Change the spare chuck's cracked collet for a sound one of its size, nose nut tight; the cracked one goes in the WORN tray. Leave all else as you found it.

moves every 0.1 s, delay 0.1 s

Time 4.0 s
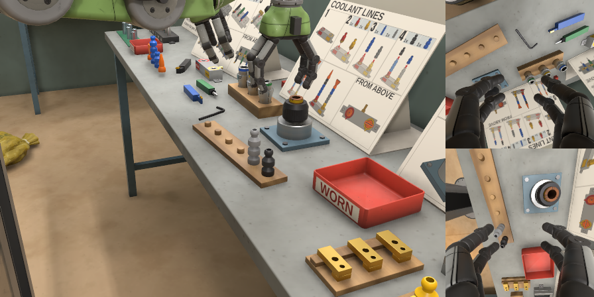C526 R531574479499600499594501533082t518449647i518547647m482547647r482453647e470525431 L500566518537589528505469595058t518542647i518467647m482467647r482533647e404535504

R522508539501484498500 L514506520527542506500t500488500
R517506532501487498500 L513507520528541507500t500492499i500515497m500515497r500485497
R512504523501491499500 L514507520530540508500t500498500i500502500m500502500r500498500
R507502512502495499500 L514506520531539509500t500495499i500505499m500505499r500495499
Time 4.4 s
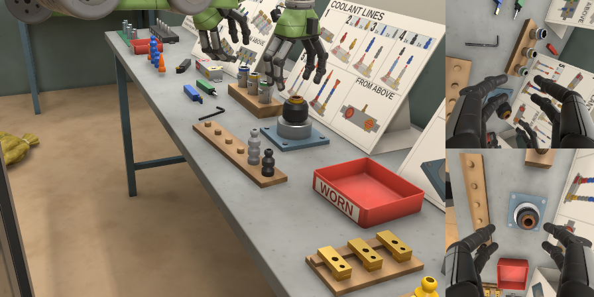C526 R539577494499600499586501550081t518451647i518548647m482548647r482452647e481522444 L506569527546582534555444562043t518531647i518472647m482472647r482528647e402536503

Re504521504 L514506519532538510500t500499500i500494501m500494501r500506501
R500500499 L514506519533537511500
L514506519534536511500
L514507521536534512500
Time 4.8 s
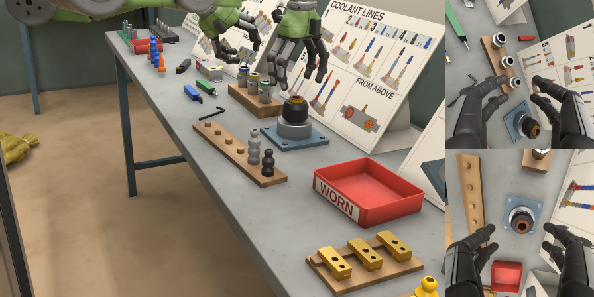C526 R541578498500600500584500554081t518451647i518548647m482548647r482452647e483521446 L514572538556571542582445482040t518529646i518472646m482472646r482528646e403537503

L514507521537532513500
L515506520536530513500
L513506518533527512500
L507504510521516508500
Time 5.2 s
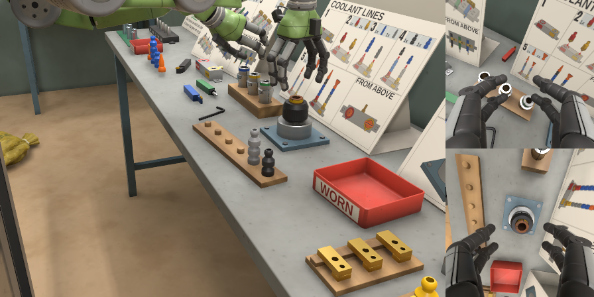C526 R541578498500600500584500554081t518451647i518548647m482548647r482452647e483521446 L520574546563561548570481431042t518529646i518471647m482471647r482529647e404538502

hold
L498499499501501500500
hold
R499499499
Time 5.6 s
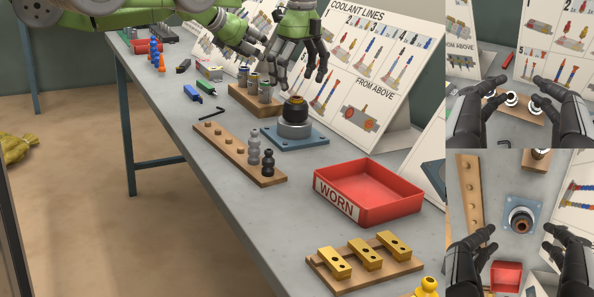C526 R541578498500600500584500554081t518451647i518548647m482548647r482452647e483521446 L522575549566557549559500419042t518529646i518471647m482471647r482529647e405538502

hold
hold
R499499499
R499499498
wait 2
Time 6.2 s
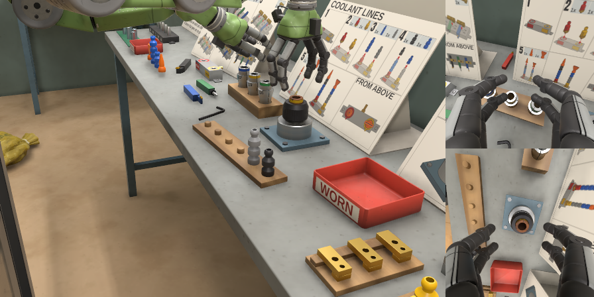C526 R541578497500600500584500554081t518451647i518548647m482548647r482452647e483521446 L522575549566557549559500419042t518529646i518471647m482471647r482529647e405538502

R499499499
L499499499
R500506501t500505500i500495500m500495500r500505500
R501519503t500511500i500489500m500489500r500511500
R501529503t500511500i500489500m500489500r500511500
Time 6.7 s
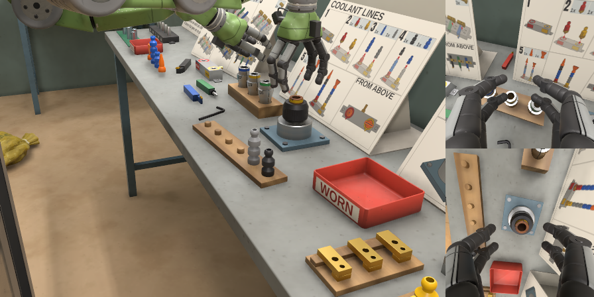C526 R541580498500600500584500554077t518454647i518546647m482546647r482454647e483522446 L522575549566557549559500419042t518529646i518471647m482471647r482529647e405538502

R500533501500500500500t500509500i500488500m500488500r500512500
R499530500t500510500i500488500m500488500r500512500
R499524500t500512500i500488500m500488500r500512500
R499515499500499499500t500512500i500489500m500489500r500511500
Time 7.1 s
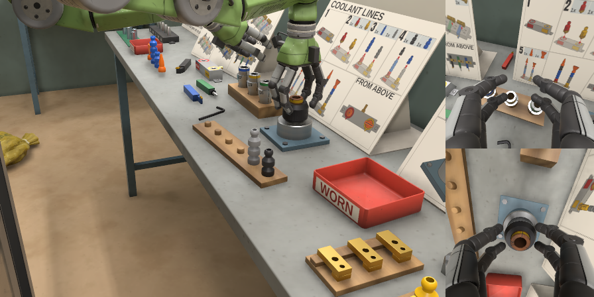C526 R541594499499600499584501554050t518467647i518532647m482532647r482468647e484526447 L522575549566557549559500420042t518529646i518471647m482471647r482529647e405538502

R498507498500498499500t500507498i500489497m500489497r500511497
R498503498500498500500t500519493i500471489m500471489r500529489
R499503499500497500500t500530486i500455477m500456477r500544477
R499502499500497500500t500531486i500452475m500454475r500545476
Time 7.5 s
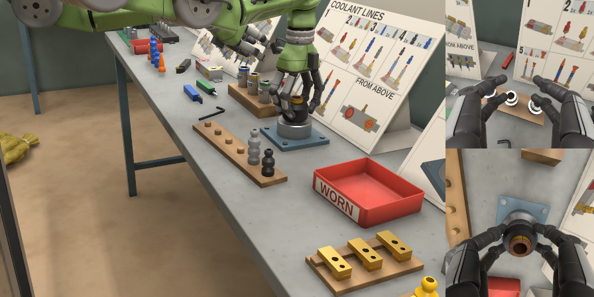C526 R541596499500600500583500556041t519472646i518529646m482528646r482472646e484528447 L522575549566557549559500419042t518529646i518471647m482471647r482529647e405538502

R499502499500497500500t499531486i500454476m500455476
hold
R499501499500497500500m500456477
R499501499500497500500
